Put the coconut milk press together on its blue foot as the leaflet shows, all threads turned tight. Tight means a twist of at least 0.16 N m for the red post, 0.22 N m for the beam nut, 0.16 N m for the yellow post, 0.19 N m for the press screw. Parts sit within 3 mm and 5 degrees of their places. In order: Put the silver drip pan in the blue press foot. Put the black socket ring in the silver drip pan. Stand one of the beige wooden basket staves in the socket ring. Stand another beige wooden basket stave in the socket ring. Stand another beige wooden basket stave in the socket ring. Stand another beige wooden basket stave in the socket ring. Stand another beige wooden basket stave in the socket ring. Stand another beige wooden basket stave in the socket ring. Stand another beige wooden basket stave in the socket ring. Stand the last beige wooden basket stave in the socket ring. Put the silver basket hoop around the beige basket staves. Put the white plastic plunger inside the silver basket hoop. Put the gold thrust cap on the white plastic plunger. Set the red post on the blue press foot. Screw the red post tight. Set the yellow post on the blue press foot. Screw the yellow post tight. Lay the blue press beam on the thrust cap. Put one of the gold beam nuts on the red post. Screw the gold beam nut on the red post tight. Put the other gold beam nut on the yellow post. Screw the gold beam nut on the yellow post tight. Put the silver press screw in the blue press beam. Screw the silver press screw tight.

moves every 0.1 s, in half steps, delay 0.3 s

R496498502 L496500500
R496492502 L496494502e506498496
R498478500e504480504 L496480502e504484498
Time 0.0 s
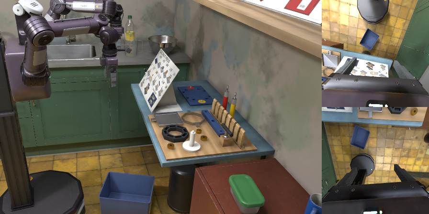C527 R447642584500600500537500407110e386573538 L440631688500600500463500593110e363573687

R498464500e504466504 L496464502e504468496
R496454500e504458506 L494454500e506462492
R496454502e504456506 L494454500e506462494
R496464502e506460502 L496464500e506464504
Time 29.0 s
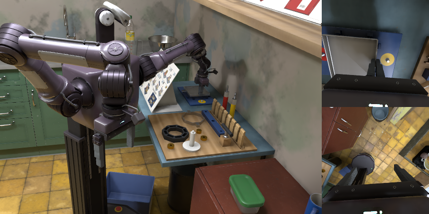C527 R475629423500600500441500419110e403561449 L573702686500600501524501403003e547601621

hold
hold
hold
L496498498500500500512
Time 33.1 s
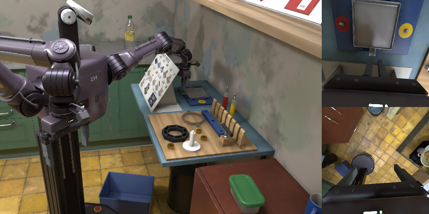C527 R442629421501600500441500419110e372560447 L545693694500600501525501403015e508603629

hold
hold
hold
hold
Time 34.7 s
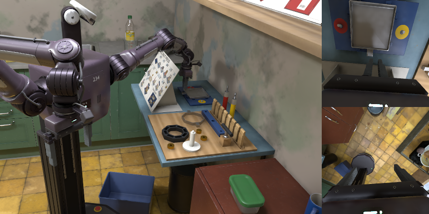C527 R444629422500600500441500419110e372561447 L548691690500600501524501403015e510597625

L527490382498500499500
L523490382
L516492383
L508496381
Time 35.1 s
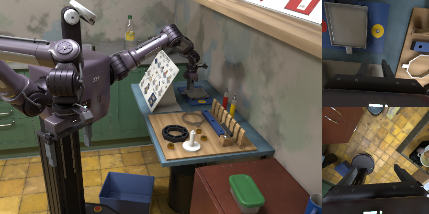C527 R444630421500600500441500419110e372561447 L555687667500600502524502403038e517588605

L492502380
L479504380
L467506381
L461508385498502499500
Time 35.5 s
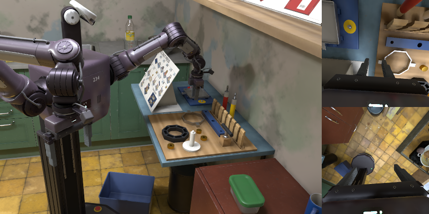C527 R444629422500600500441500419110e372561447 L559686641500600501524501403038e518581584

L458508387
L455508388497500501500
L455510388
L453510387
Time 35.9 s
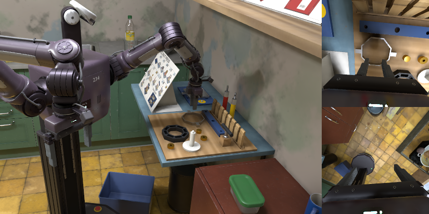C527 R444629421500600500441500419110e372561447 L553688614500600501524501403038e513577563

L453512387
L453514392e438488445
L458516401e444486461
L463516417e455496464
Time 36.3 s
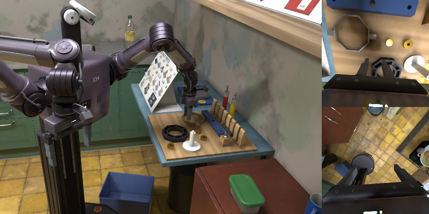C527 R444629421500600500441500419110e372560447 L543691589500600500524500403038e502574544

L475520447e477506475
L487520473e496508489
L495514488e504502500
L498506495e504494509
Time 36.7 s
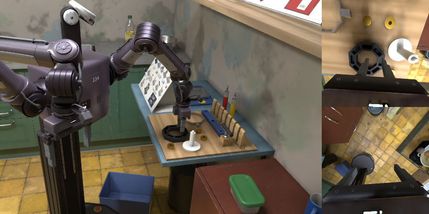C527 R444630421500600500441500419110e372560447 L533694567500600501524500403038e489573533

Le505490513
hold
hold
hold
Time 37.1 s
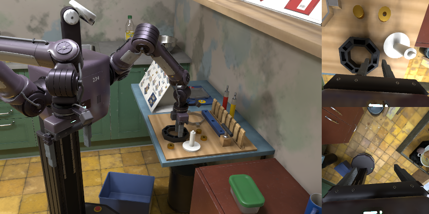C527 R444630421500600500441500419110e372561447 L532698562500600500524500403038e489573533

hold
hold
hold
L500500504
hold
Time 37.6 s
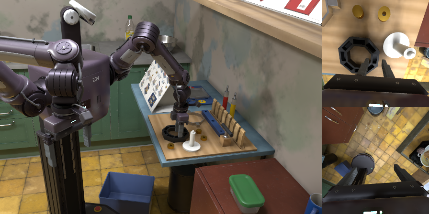C527 R444630421500600500441500419110e372561447 L532698562500600500524500403038e489572534

hold
L498518504
L498534504e528518503
L500538504
L500534504
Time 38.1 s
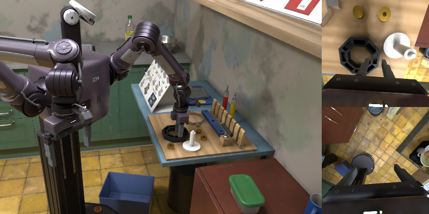C527 R444630421500600500441500419110e372561447 L532698562500600500524500403038e489572534

L498520504
hold
L497498501
hold
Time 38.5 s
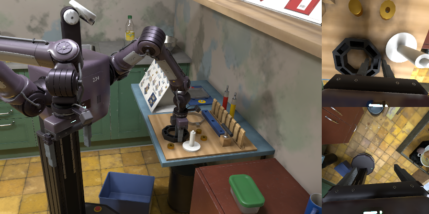C527 R444630421500600500441500419110e372560447 L532706563500600500524500403038e495577534

hold
hold
L499500502500500500477
hold
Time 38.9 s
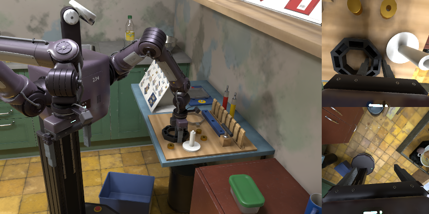C527 R444630421500600500441500419110e372560447 L532706563500600500524500403038e496577534

hold
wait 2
L499498502
L499482502
L499454502
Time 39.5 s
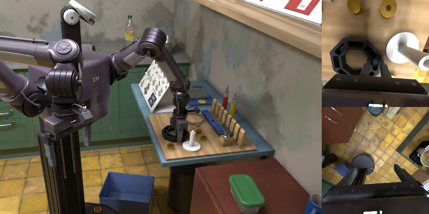C527 R444630421500600500441500419110e372560447 L532706563500600500524500403026e496577534

L499444511
L501456525
L508470546
L514478567500500500500
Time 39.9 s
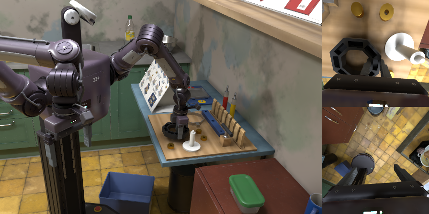C527 R444630421500600500441500419110e372560447 L532700563500600500524500403026e492574534

L515490565
L506508541
L502514519
hold
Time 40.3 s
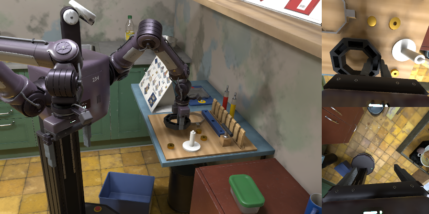C527 R444630421500600500441500419110e372560447 L534694574500600500524500403026e493570539

hold
hold
hold
hold
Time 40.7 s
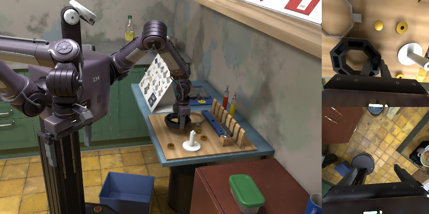C527 R444630421500600500441500419110e372560447 L535696578500600500524500403026e497572541

hold
L498500499
hold
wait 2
B502503501
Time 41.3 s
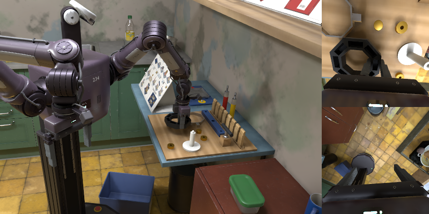C527 R444629421500600500441500419110e372560447 L535696578500600500524500403026e497572541

B510512505
B520524509
B528535513
B532541515
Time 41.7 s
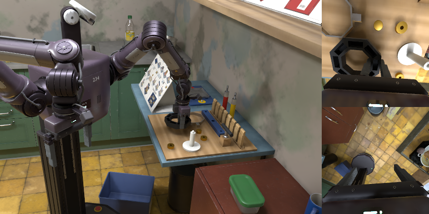C527 R445630422500600500441500419110e372560447 L535696578501600500524500403026e497572541

B532541515
B529536513
B522527510
B512515506
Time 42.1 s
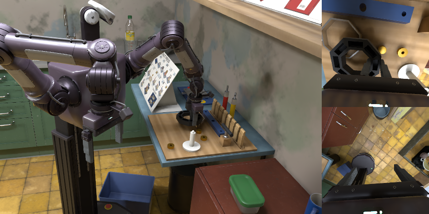C527 R471630429500600500445500417110e394560451 L555697589500600500528500404026e515573550

hold
hold
hold
hold
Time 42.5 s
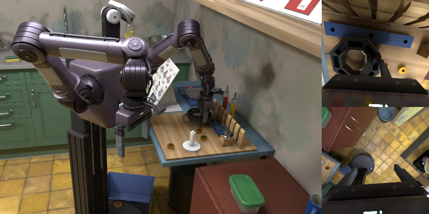C527 R487629435499600500447500415110e411561455 L566697597500600500531500405026e529572557

hold
hold
hold
hold
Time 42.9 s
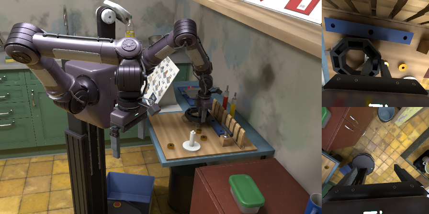C527 R484630434500600500447500415110e411560455 L564696596500600500531500405026e529572557

hold
hold
L503490518500498500500
L506482541500496500500
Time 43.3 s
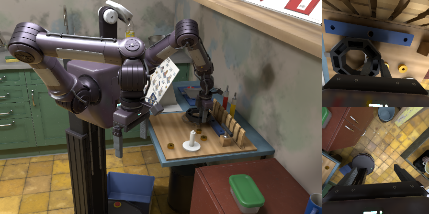C527 R485629434500600500447500415110e411560455 L565696596500600500531500405026e530572557

L510482573500492500500
L515486601500486500500
L517490617500484500500
L519492622502484501500e544510584
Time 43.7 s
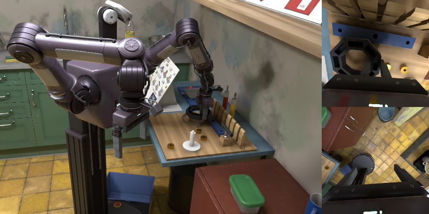C527 R485630434500600500447500415110e411560455 L566694602500600500533499406026e530571559

L518494624502480501500
L516494623501474498500
L513496624501464498500
L513496621503456499500
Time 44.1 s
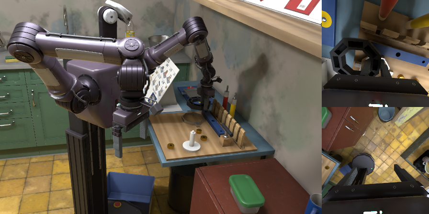C527 R485629434500600500447500415110e411560455 L570692628500600499544500410026e540573575

L513500621502458501500
L514502622500466500500
L517504621501474498500
L518506620503478499500
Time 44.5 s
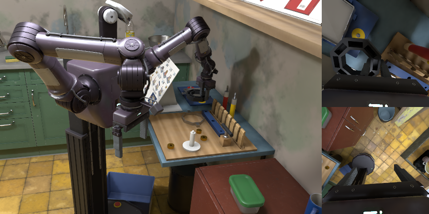C527 R485629434500600500447500415110e411560455 L574692656500600500568500427026e545576597

L515508609503482499500
L514510591501484498500
L510512562501490498500
L505516531503496499500
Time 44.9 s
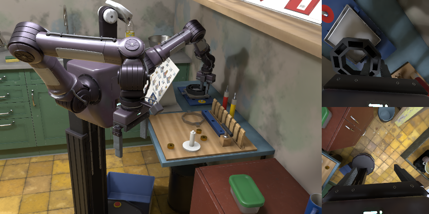C527 R485629434500600500447500415110e411560455 L578694683499600500582500442026e544585621

L502510513
L500504504
L499500502500500500500
hold
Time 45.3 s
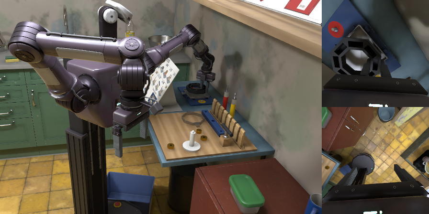C527 R485629434500600500447500415110e411560455 L580698695500600500585500448026e541593634

hold
L497496498
hold
hold
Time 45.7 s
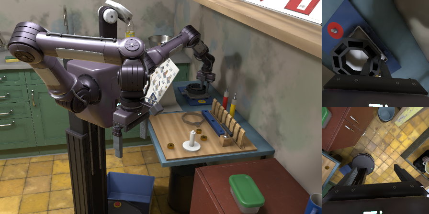C527 R485629434500600500447500415110e411560455 L580698695500600500585500448026e541594635

hold
hold
hold
hold
hold
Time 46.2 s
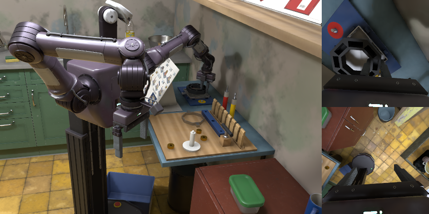C527 R485629434500600500447500415110e411560455 L580698695500600500585500448026e541594635

L497494498
hold
L496496500
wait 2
L499500502497500494500
L498502503494498490500
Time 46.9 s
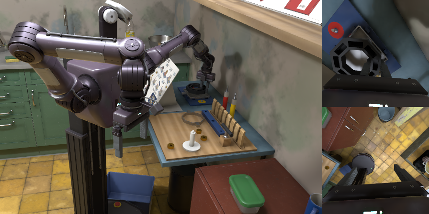C527 R485629434500600500447500415110e411560455 L580698695500600500585500448026e541594634

L496502502495498493500
L497502501496500495500
L498504499
L496502500
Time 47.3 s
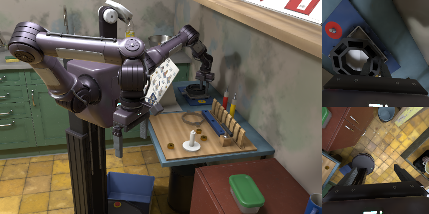C527 R485629434500600500447500415110e411560455 L580699696505600497586495449026e540594637

L496502500
L495502501
L495504501503500502500
L496508500504500505500
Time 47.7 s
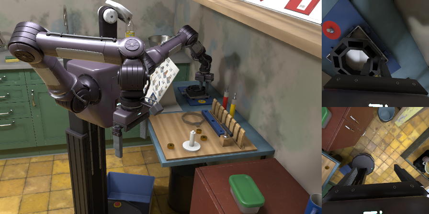C527 R485629434500600500447500415110e411560455 L580700696506600496585493449026e539595638

L498510499505500507500
L499512497505500507500
L498510499
L498504499501500503500
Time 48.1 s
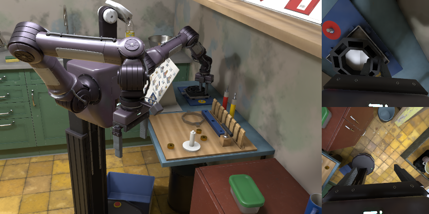C527 R485629434500600500447500415110e411560455 L580702696504600498586496448026e540596638

L497500498
hold
hold
hold
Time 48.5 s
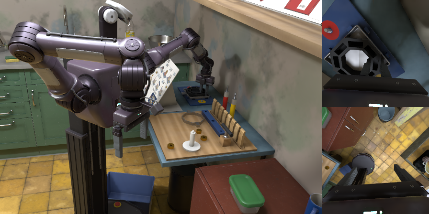C527 R485629434500600500447500415110e411560455 L580704696500600499586500448026e541598637

L497498501500500500513
hold
hold
hold
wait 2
